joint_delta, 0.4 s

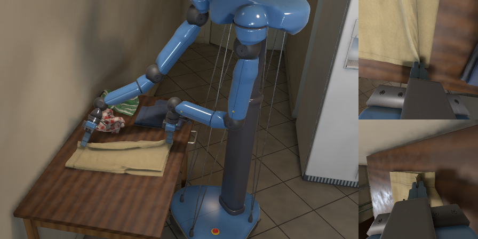R joints 9 30 41 33 -43 2, 703 -228 838, 56 29 -78, -33 -78 -53, 4. L joints -56 -3 97 -2 -87 21, 287 -77 839, 9 -7 -99, -58 -81 0, 3. Torso joints 780. Base. Camera 1001 1437 2041, -38 -75 -54, -90 44 3

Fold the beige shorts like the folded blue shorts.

R500499503499499502526 L502500501504494498527 B500500500
